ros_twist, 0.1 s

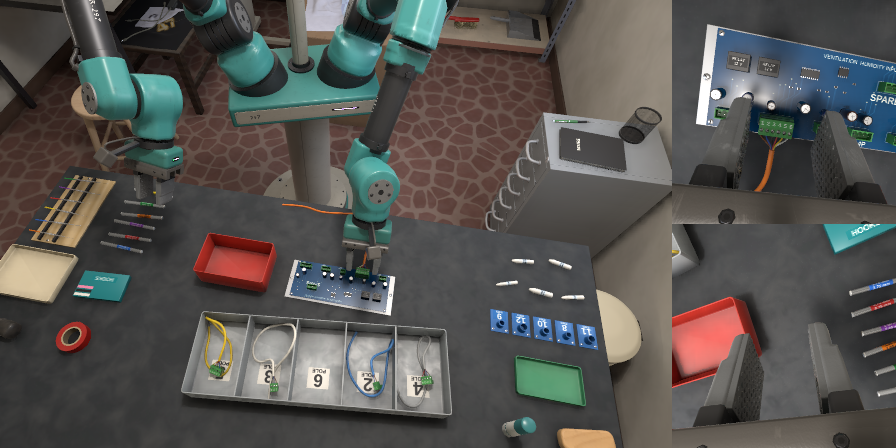R 601 -334 212, 50 -26 -83, -46 -89 0, 35. L 748 74 83, 46 -15 -87, -30 -95 0, 45. Camera 1119 -29 851, -53 6 -85, 13 99 -1

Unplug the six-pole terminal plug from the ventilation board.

right_twist: {linear: {x: 0.000, y: 0.000, z: 0.000}, angular: {x: 0.00, y: 0.00, z: 0.00}}
right_gripper: {position: 0.036}
left_twist: {linear: {x: -0.001, y: 0.005, z: -0.040}, angular: {x: 0.00, y: 0.00, z: -0.04}}
left_gripper: {position: 0.045}
